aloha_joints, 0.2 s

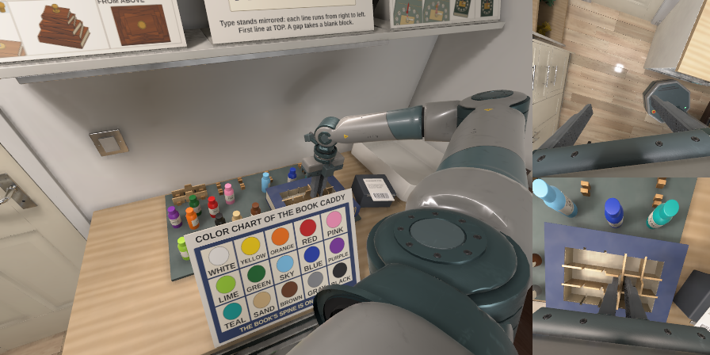R joints 67 90 -91 105 -96 67 41, 408 -612 74, 0 0 -100, -42 -91 0, 14. L joints -4 108 5 112 107 -85 23, 436 545 333, 0 0 -100, 0 -100 0, 128. Torso joints 824. Base. Head -45 42. Camera 113 -60 696, 52 -53 -67, -71 -71 0
[-0.061, 1.886, 0.093, 1.955, 1.874, -1.479, 0.394, 1.00, 1.176, 1.573, -1.585, 1.836, -1.682, 1.174, 0.717, 0.11, 0.824, 0.000, 0.000, 0.000, -0.786, 0.732]

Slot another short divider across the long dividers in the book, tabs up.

[-0.061, 1.886, 0.093, 1.955, 1.874, -1.479, 0.394, 1.00, 1.187, 1.583, -1.571, 1.846, -1.675, 1.198, 0.714, 0.11, 0.824, 0.000, 0.000, 0.000, -0.785, 0.732]
